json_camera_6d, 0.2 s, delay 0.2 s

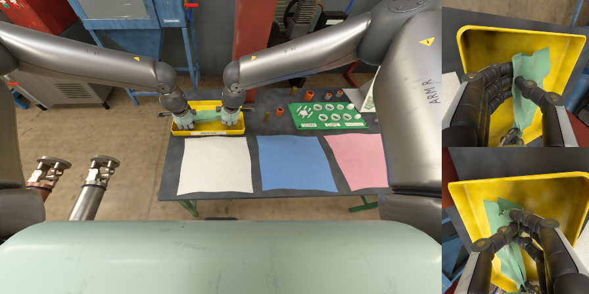R 35 -135 696, -2 12 99, 2 99 -12, 0, tips 0 -4 145, 23 0 145, 0 13 148, -23 0 146. L -151 -120 684, -2 12 99, -3 -99 12, 0, tips 0 8 143, 23 -11 145, 0 -10 146, -23 -6 145. Base. Head 0 57. Camera 534, 0 -54 -84
{"right": {"position": [0.035, -0.135, 0.696], "rotation": [1.000, -0.016, 0.023, 0.018, 0.993, -0.115], "gripper": 0.000, "thumb": [0.000, -0.004, 0.145], "index": [0.023, 0.000, 0.145], "middle": [0.000, 0.013, 0.148], "ring": [-0.023, 0.000, 0.146]}, "left": {"position": [-0.151, -0.120, 0.684], "rotation": [-0.999, 0.025, -0.020, -0.027, -0.993, 0.116], "gripper": 0.000, "thumb": [0.000, 0.008, 0.143], "index": [0.023, -0.011, 0.145], "middle": [0.000, -0.010, 0.146], "ring": [-0.023, -0.006, 0.145]}, "base": [0.000, 0.000, 0.000], "head": [0.000, 1.000]}

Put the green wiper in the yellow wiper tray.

{"right": {"position": [0.036, -0.126, 0.687], "rotation": [1.000, -0.021, 0.015, 0.022, 0.993, -0.117], "gripper": 0.000, "thumb": [0.000, 0.005, 0.141], "index": [0.023, 0.000, 0.145], "middle": [0.000, 0.005, 0.145], "ring": [-0.023, -0.003, 0.145]}, "left": {"position": [-0.152, -0.117, 0.679], "rotation": [-0.999, 0.025, -0.020, -0.027, -0.993, 0.116], "gripper": 0.001, "thumb": [0.000, 0.003, 0.141], "index": [0.023, -0.012, 0.146], "middle": [0.000, -0.006, 0.145], "ring": [-0.023, -0.005, 0.145]}, "base": [0.000, 0.000, 0.000], "head": [0.001, 1.000]}
